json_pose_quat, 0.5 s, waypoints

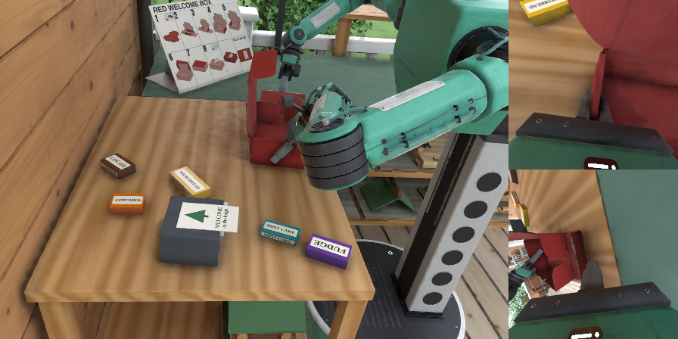R 430 -314 42, 17 66 -74, -3 -74 -67, 0. L 466 73 30, 58 -3 -81, -5 -100 0, 11. Base. Camera 571 1011 605, -5 -83 -55, -100 0 8
{"right": {"position": [0.430, -0.314, 0.042], "rotation": [0.356, -0.930, 0.046, -0.075], "gripper": 0.000}, "left": {"position": [0.466, 0.073, 0.030], "rotation": [0.008, 0.952, -0.025, 0.305], "gripper": 0.011}, "base": [0.000, 0.000, 0.000]}

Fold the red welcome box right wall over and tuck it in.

{"right": {"position": [0.429, -0.311, 0.039], "rotation": [0.357, -0.930, 0.045, -0.079]}, "left": {"position": [0.465, 0.074, 0.021], "rotation": [0.005, 0.949, -0.024, 0.316]}}
